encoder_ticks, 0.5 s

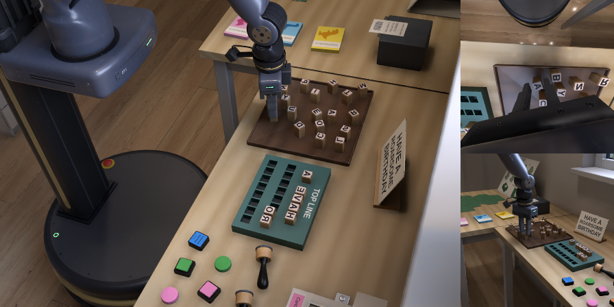R joints -4 57 89 1 33 -15, 511 35 43, 1 1 -100, -32 95 0, 28. Torso joints 547. Base. Camera 850 -839 869, -33 62 -72, 92 37 -10
2000,2702,3063,2054,2423,1877,28,547,0,0,2048

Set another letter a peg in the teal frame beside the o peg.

2000,2714,3058,2054,2416,1877,0,547,0,0,2048
